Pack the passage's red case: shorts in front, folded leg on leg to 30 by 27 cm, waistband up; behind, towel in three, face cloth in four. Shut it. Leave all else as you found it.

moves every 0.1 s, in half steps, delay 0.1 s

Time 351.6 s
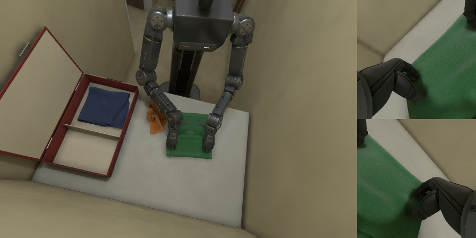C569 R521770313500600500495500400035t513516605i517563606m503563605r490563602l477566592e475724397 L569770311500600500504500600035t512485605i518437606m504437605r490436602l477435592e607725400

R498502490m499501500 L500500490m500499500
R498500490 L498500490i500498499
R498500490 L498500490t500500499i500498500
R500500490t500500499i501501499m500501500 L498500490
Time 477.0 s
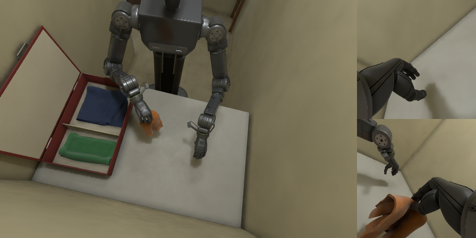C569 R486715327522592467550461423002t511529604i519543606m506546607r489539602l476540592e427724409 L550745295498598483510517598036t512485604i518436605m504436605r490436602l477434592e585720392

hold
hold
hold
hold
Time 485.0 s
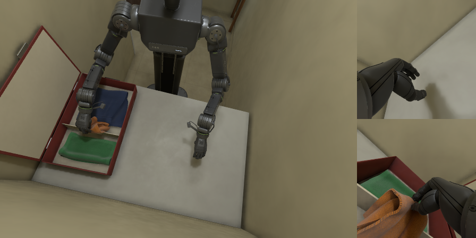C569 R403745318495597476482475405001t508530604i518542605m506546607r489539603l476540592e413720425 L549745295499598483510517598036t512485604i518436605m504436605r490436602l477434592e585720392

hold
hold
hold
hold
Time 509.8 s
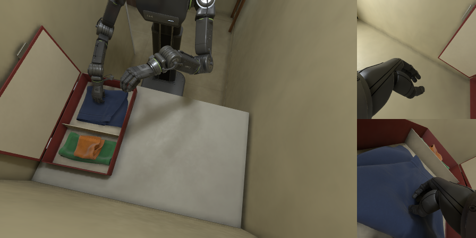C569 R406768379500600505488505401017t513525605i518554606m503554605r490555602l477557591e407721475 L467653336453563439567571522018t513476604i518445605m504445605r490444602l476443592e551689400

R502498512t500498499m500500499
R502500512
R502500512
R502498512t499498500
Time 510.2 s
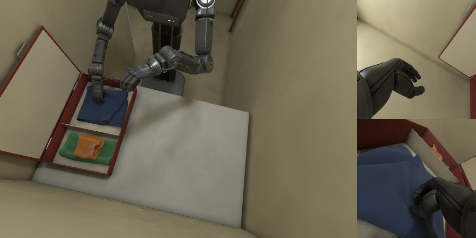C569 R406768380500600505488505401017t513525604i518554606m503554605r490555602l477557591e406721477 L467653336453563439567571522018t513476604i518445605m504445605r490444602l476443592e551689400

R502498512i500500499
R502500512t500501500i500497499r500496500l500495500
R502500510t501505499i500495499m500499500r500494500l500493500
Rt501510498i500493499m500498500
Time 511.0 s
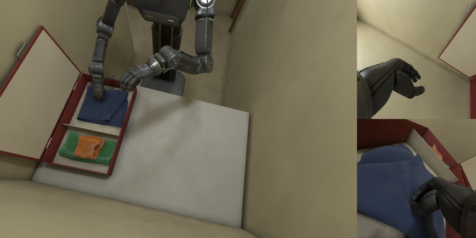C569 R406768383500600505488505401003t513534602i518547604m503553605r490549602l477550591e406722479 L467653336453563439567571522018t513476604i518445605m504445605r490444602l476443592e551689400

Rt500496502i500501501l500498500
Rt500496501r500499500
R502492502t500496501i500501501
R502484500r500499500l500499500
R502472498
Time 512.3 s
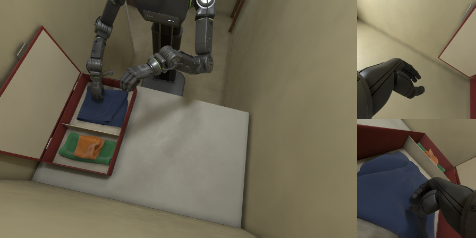C569 R407760382500600505488505401016t513525605i518554605m503554606r490555602l477555592e404720477 L467653336453563439567571522018t513476604i518445605m504445605r490444602l476443592e551689400

hold
R498498488
R495498474
R493500463
R491502455
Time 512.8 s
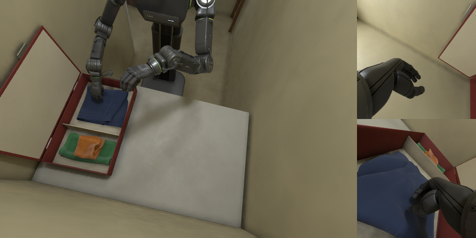C569 R406760380501600505488505401017t513525605i518554605m503554605r490555602l477557592e404720476 L467653337453563439567571522018t513476604i518445605m504445605r490444602l476443592e551689400

R489504453
R489506455
R493514461
R496522466
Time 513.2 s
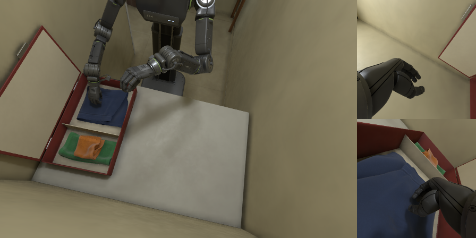C569 R404760373501600506488506401017t513525605i518554605m503554605r490555602l477557592e405719468 L467653336453563439567571522018t513476604i518445605m504445605r490444602l476443592e551689400

R495528472
R496530478
R500522488
R501512496
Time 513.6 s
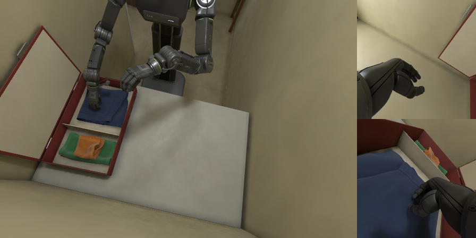C569 R403765367501600506488506401017t513525605i518554605m503554605r490555602l477557592e407719463 L467653336453563439567571522018t513476604i518445605m504445605r490444602l476443592e551689400

hold
hold
R500498502
hold
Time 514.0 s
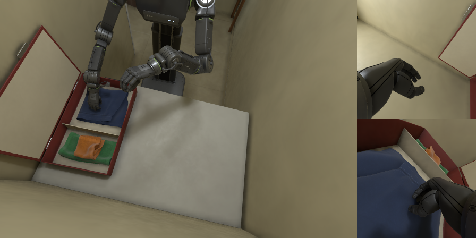C569 R403766366501600505488505401017t513525605i518554605m503554605r490555602l477557592e408719462 L467653336453563439567571522018t513476604i518445605m504445605r490444602l476443592e551689400

hold
R500500502
R500504502
R502510502
R502512502
R503512504
hold
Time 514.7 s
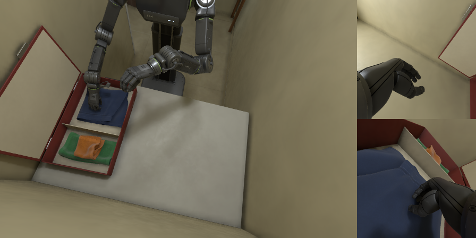C569 R403768366501600505488505401017t513525605i518554605m503554605r490555602l477557592e408719462 L467653336453563439567571522018t513476604i518445605m504445605r490444602l476443592e551689400

hold
R500500502t499499500
hold
Ri500501500
R501500504
R501500508i500501501
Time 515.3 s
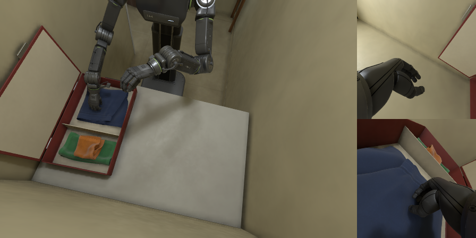C569 R403768367500600505488505401017t513525604i518554605m503554605r490555602l477557592e408719462 L467653336453563439567571522018t513476604i518445605m504445605r490444602l476443592e551689400

R502500512
R503500514
R503500516t500499500
R503500516
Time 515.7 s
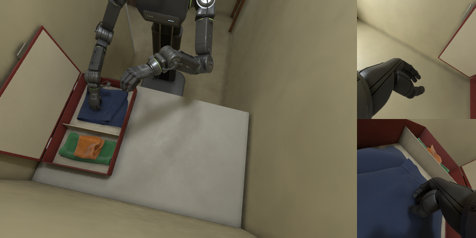C569 R403768368500600505488505401018t512525604i518556606m503555605r490555602l477557592e408719464 L467653336453563439567571522018t513476604i518445605m504445605r490444602l476443592e551689400

R503500516i500498499
R503500516
R503500516t500499500
R503500516
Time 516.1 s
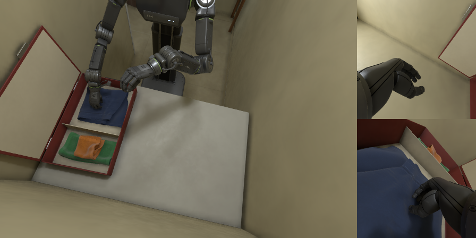C569 R404768370500600505488505401018t512524604i518555605m503555605r490555602l477557592e408720466 L467653336453563439567571522018t513476604i518445605m504445605r490444602l476443592e551689400

R503500516
R503500516
R503500516
R503500516i500499500m500499500
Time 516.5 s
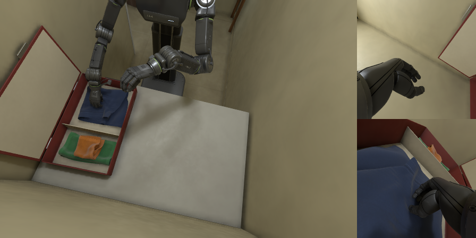C569 R404768372500600505488505401017t512525604i518555605m503555605r490555602l477557592e407720468 L467653336453563439567571522018t513476604i518445605m504445605r490444602l476443592e551689400

R503500514
R503500514
R503500514t501498501
R503500514
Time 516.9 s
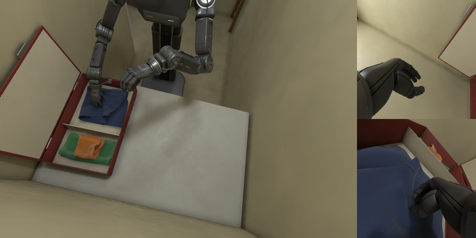C569 R404768374500600505488505401017t512525604i518555605m503554605r490555602l477557592e407721470 L467653336453563439567571522018t513476604i518445605m504445605r490444602l476443592e551689400

R503500516
R501498516i499498500
R501500514
Ri500498499
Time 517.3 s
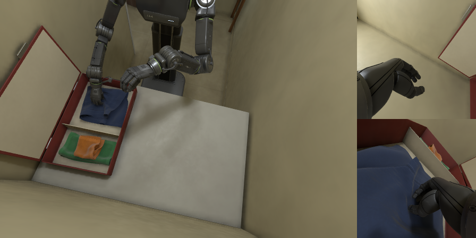C569 R404768376500600505488505401017t513524605i517554606m503554605r490555602l477557592e407721472 L467653336453563439567571522018t513476604i518445605m504445605r490444602l476443592e551689400

Rt500498500i500499499
hold
Rm501501500
Ri501500500
Rt499498500i501501500
hold
R502498502m499500500
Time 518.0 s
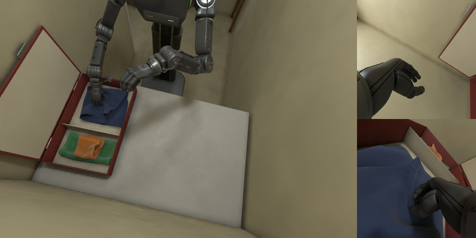C569 R404768377500600505488505401018t513524604i518554605m504554605r490555602l477557592e406721473 L467653336453563439567571522018t513476604i518445605m504445605r490444602l476443592e551689400

R502492502i500501501
R502484502
R502474502500500498500t500499501
R502468500
R502464500t500501500
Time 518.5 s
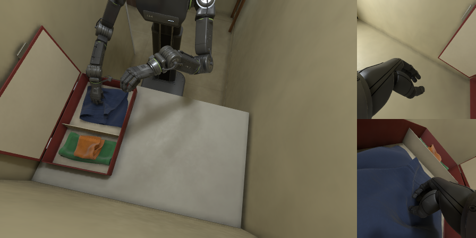C569 R404767377501600505488505401018t512523604i518555606m503554605r490555602l477557592e406721473 L467653336453563439567571522018t513476604i518445605m504445605r490444602l476443592e551689400

R504462499
R504462499
R502462500
R502466500
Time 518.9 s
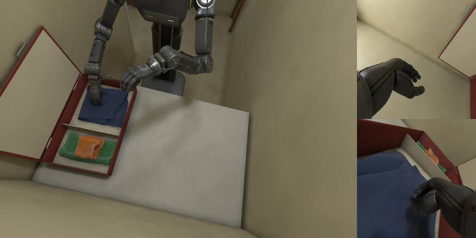C569 R405762376501600505488505401018t512524605i518555606m503554605r490555602l477557592e405720472 L467653336453563439567571522018t513476604i518445605m504445605r490444602l476443592e551689400

R502470500
hold
hold
hold
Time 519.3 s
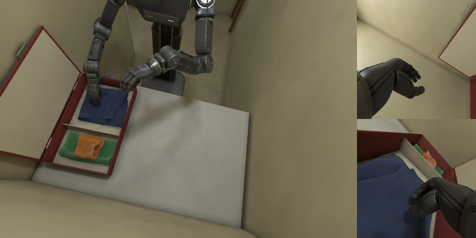C569 R405756376501600505488505401018t512524605i518555606m503554605r490555602l477557592e404719472 L467653336453563439567571522018t513476604i518445605m504445605r490444602l476443592e551689400

hold
hold
R514498487500504500500
R525498471498510500500
R538500454498514502500
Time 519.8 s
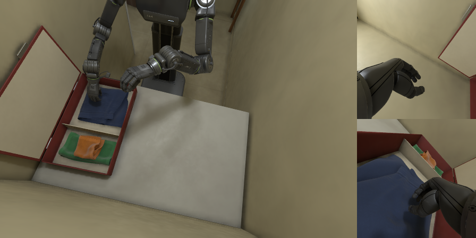C569 R405756376501600505487505401018t512524605i518555606m503554605r490555602l477557592e404719471 L467653336453563439567571522018t513476604i518445605m504445605r490444602l476443592e551689400

R544502445496518503500
R548504442496520503500
R550504442496522503500
R547506446496524503500
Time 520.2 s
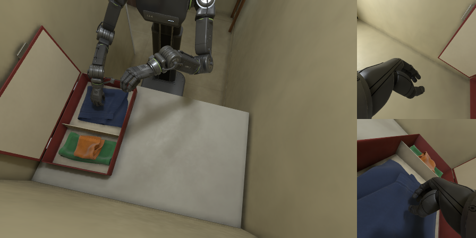C569 R410757368501600504480504402018t512524605i518555606m503554605r490555602l477557592e411721463 L467653336453564439567571522018t513476604i518445605m504445605r490444602l476443592e551689400

R542510451496524503500
R535520461496524501500
R529530468496524501500
R522536475496522501500
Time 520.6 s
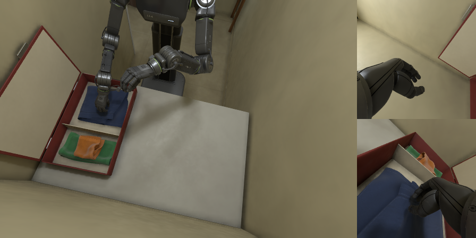C569 R418759359500600503465503406018t512524605i518555606m503554605r490555602l477557592e419721455 L467653336453563439567571522018t513476604i518445605m504445605r490444602l476443592e551689400

R517538483496518503500e525498479
R510528490496512503500e512496486
hold
hold
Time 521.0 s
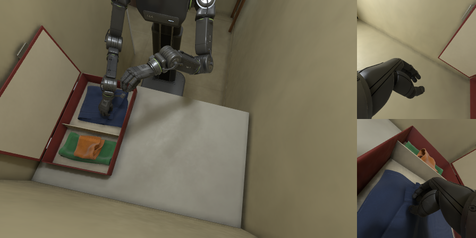C569 R421765355500600501455501410018t512524605i518555606m503554605r490555602l477557592e424721451 L467653336453563439567571522018t513476604i518445605m504445605r490444602l476443592e551689400

hold
hold
hold
R500502502
R500506502
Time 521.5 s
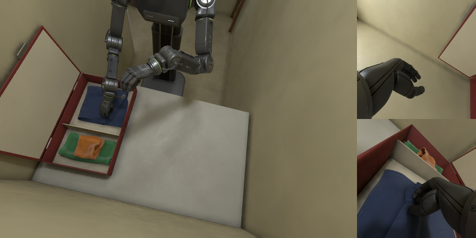C569 R421765355500600500455500411018t512524605i518555606m503554605r490555602l477557592e424721451 L467653336453563439567571522018t513476604i518445605m504445605r490444602l476443592e551689400

hold
R502504502
R502506502
R500508502
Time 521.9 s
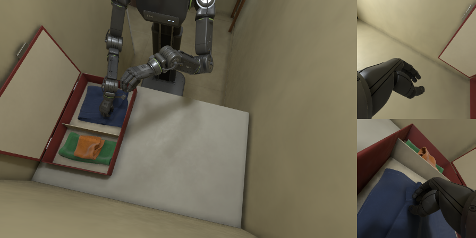C569 R421767355500600500455500411018t512524605i518555606m503554605r490555602l477557592e424721451 L467653336453563439567571522018t513476604i518445605m504445605r490444602l476443592e551689400

R500506502
R500504502
hold
R500502502
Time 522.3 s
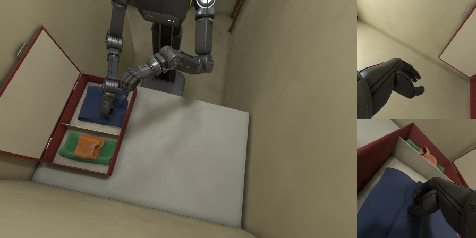C569 R421768354500600500455500411018t512524605i518555606m503554605r490555602l477557592e424721451 L467653336453563439567571522018t513476604i518445605m504445605r490444602l476443592e551689400

hold
R500502502
hold
Ri500499500
R500500498
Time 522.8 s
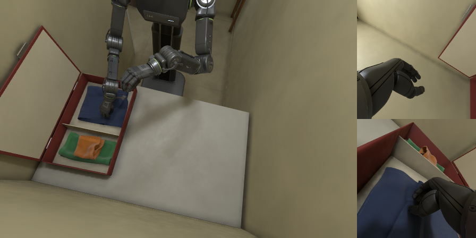C569 R421768354500600500455500411018t512524605i518555606m503554605r490555602l477557592e425721451 L467653336453563439567571522018t513476604i518445605m504445605r490444602l476443592e551689400

R497500496t501501500
R495500493
R493500493i499500499
R492500491m500501501
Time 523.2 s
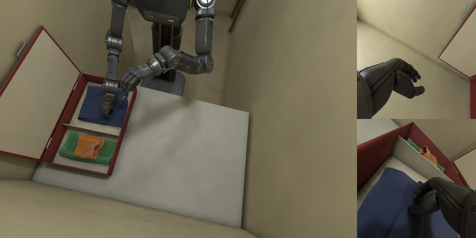C569 R421768354500600500455500411017t513524605i518553606m503554605r490555602l477557592e425721451 L467653336453563439567571522018t513476604i518445605m504445605r490444602l476443592e551689400

R492498491
R492500491i500502500
R492500491m500502501
R495500493
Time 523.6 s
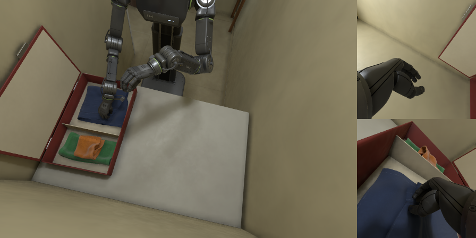C569 R419768352500600500455500411017t513524605i517554605m503553605r490555602l477557592e424720449 L467653336453563439567571522018t513476604i518445605m504445605r490444602l476443592e551689400

R495500493t499500500i501501501
R492500491m501503501
R492500491
R492500491
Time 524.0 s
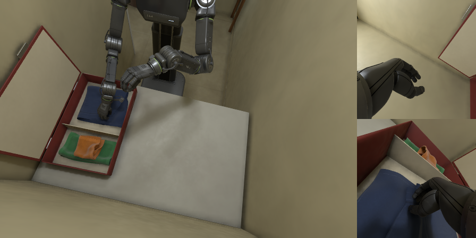C569 R418768351500600500455500411017t513524605i518554605m504553605r490555602l477557592e424719447 L467653336453563439567571522018t513476604i518445605m504445605r490444602l476443592e551689400

R495500493m500503501
R495500495
Rm499504501
hold
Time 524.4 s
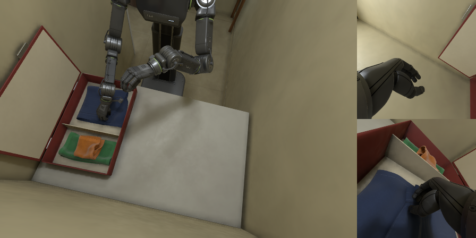C569 R417768349499600500455500411017t512524605i518554605m504554605r490555602l477557592e424718446 L467653336453563439567571522018t513476604i518445605m504445605r490444602l476443592e551689400

Ri499501501
hold
Rt500501499
Ri500502500
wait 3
R500490502
R500480502498498500500
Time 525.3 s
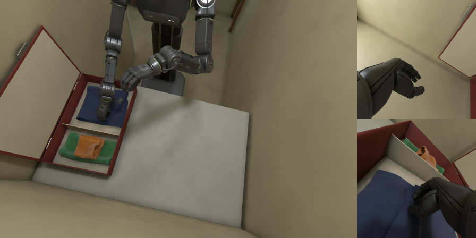C569 R417768349499600500455500411017t513525604i517555606m503555605r490555602l477557592e424718446 L467653336453563439567571522018t513476604i518445605m504445605r490444602l476443592e551689400

R500468502t500500501m500502501
R500460502496496501500i501500500
R501454504496494501500i500499500m500498500
R501454504m500498499
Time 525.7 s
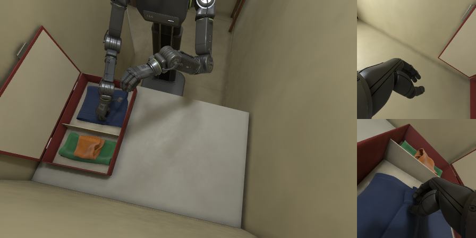C569 R417764349499600499455499410019t513525604i518556606m503557606r490555602l477557592e423718447 L467653336453563439567571522018t513476604i518445605m504445605r490444602l476443592e551689400

R501458504498496500500m500498499
R500464502498496500500
R502474502
Rt500499500
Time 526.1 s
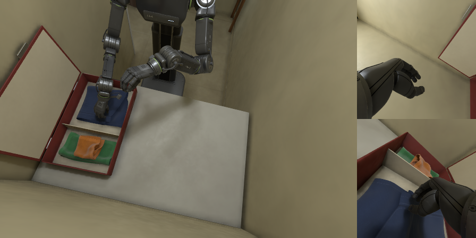C569 R417758349499600498458497409017t513525605i517555606m503555605r490555602l477557592e421718447 L467653336453563439567571522018t513476604i518445605m504445605r490444602l476443592e551689400

hold
R500498502
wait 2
R504482511496498501500t500495500i500505500m500505500r500505500l500505500
R510466522493494503500t500490500i500510500m500510500r500510500l500510500
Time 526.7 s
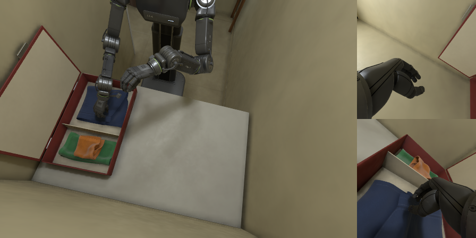C569 R417756349499600497459497409018t512524605i517555606m503555605r490555602l477557592e421718447 L467653336453563439567571522018t513476604i518445605m504445605r490444602l476443592e551689400

R517448533491492504500t500488500i500512500m500512500r500510500l500512500
R520440539489490504500r500508500
R523438545487488505500
R528442550485488507500
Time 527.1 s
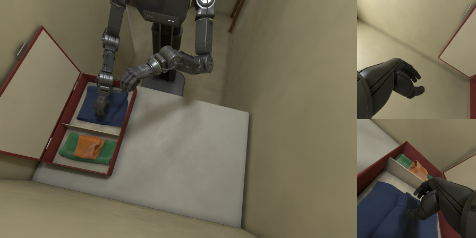C569 R419750353497600492462492408041t512513605i517566606m503566605r490566602l477568592e419720452 L467653336453563439567571522018t513476604i518445605m504445605r490444602l476443592e551689400

R531452555485486507500
R536464560485486505500
R541476566486484503500
R546482571486482503500
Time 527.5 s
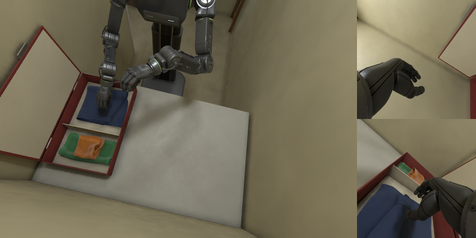C569 R423741361495599484469483406044t512511605i517567606m503568605r489568602l477569592e417723461 L467653336453563439567571522018t513476604i518445605m504445605r490444602l476443592e551689400

R551486574488482502500
R555488575488482502500
R559490576488482500500e491508573
R562492578486480501500
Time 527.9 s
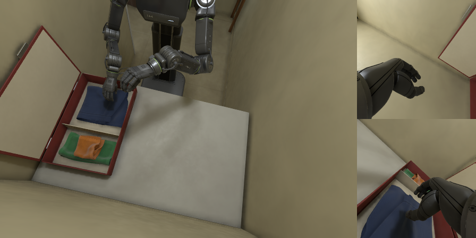C569 R431739372495597476479475405044t512511605i517567606m503568605r489568602l477569592e416726473 L467653336453563439567571522018t513476604i518445605m504445605r490444602l476443592e551689400

R564494577488480500500
R566494577488482502500
R565496575488484502500
R567496573488484500500
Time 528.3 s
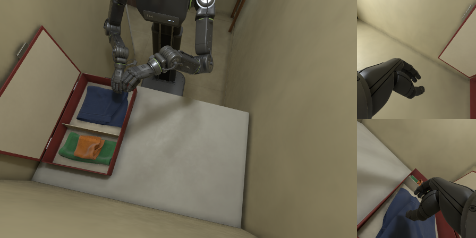C569 R441738384497595468489468406044t512511605i517567606m503568605r489568602l477569592e416726486 L467653336453563439567571522018t513476604i518445605m504445605r490444602l476443592e551689400

R564498567490486500500
R561498564492486500500
R554498559492488501500
R549498552492488501500
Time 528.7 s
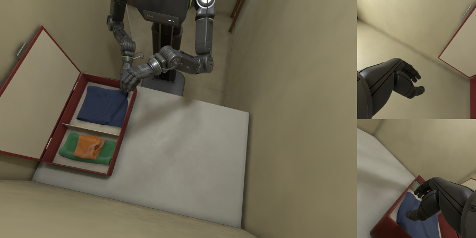C569 R452737394499593462497462407044t512511605i517567606m503568605r489568602l477569592e418726497 L467653336453563439567571522018t513476604i518445605m504445605r490444602l476443592e551689400

R533500536
hold
hold
hold
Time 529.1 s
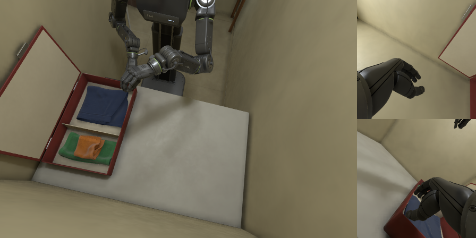C569 R458737401500591459502459409044t512511605i517567606m503568605r489568602l477569592e420726503 L467653337453563439567571522018t513476604i518445605m504445605r490444602l476443592e551689400

hold
hold
B500500497
B500498486
R500498502 B499496471
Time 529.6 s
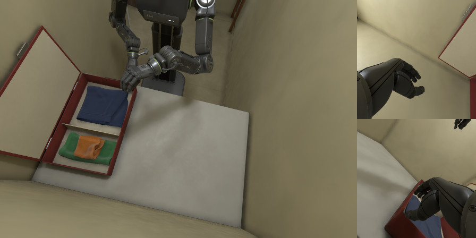C569 R458737401500591459502459409044t512511605i517567606m503568605r489568602l477569592e420726504 L467653336453563439567571521018t513476604i518445605m504445605r490444602l476443592e550689400

B498494456
B498493445
B498491436
B498490430
